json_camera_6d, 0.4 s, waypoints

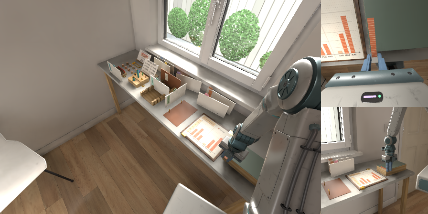R 329 254 737, 0 67 74, 67 55 -50, 19. Base. Camera 1540, 0 -67 -74
{"arm": {"position": [0.329, 0.254, 0.737], "rotation": [0.741, -0.498, 0.450, 0.671, 0.551, -0.495], "gripper": 0.019}, "base": [0.000, 0.000, 0.000]}

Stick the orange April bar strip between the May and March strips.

{"arm": {"position": [0.329, 0.256, 0.740], "rotation": [0.741, -0.499, 0.449, 0.671, 0.552, -0.495], "gripper": 0.019}, "base": [0.000, 0.000, 0.000]}
